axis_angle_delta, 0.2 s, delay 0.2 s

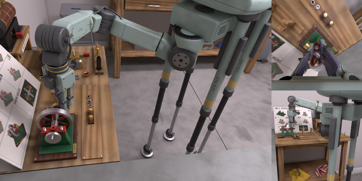R 725 -105 115, 0 0 -100, -23 97 0, 17. Base. Camera 955 425 666, -56 -51 -65, -73 68 9

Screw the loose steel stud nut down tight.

position: -0.1 0.0 0.1; rotation: 0.07 0.08 0.99 4.8
base: 0.0 0.0 0.0
